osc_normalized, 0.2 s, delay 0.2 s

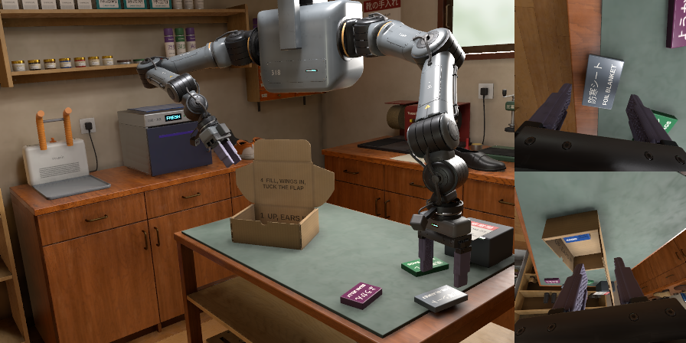R 292 -123 1052, -8 57 -82, -98 -18 -2, 40. L 499 579 905, 0 -1 -100, -46 -89 1, 79. Base. Camera 1471 838 1359, -79 -58 -22, -58 81 -7

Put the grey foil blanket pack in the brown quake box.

[0.000, 0.000, 0.000, 0.000, 0.000, 0.000, 0.15, -0.001, -0.005, -0.078, 0.005, 0.002, 0.007, -0.59, 0.000, 0.000, 0.000]
